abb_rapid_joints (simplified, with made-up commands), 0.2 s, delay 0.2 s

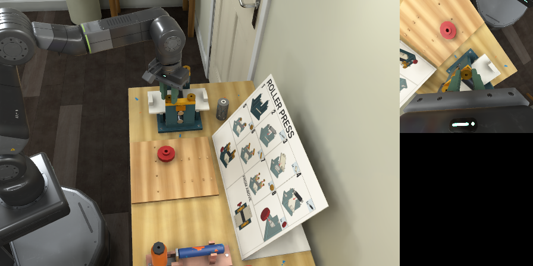R joints 8 28 61 0 92 142, 562 -140 149, 0 0 -100, -49 87 0, 25. Torso joints 227. Base. Camera 198 -833 937, 37 52 -77, 85 -52 5
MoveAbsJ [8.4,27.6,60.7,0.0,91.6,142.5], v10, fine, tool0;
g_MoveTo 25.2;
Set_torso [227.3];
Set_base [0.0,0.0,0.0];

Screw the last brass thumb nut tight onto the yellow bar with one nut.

MoveAbsJ [8.4,27.6,60.8,0.0,91.6,142.8], v10, fine, tool0;
g_MoveTo 40.2;
Set_base [0.0,-0.1,0.0];
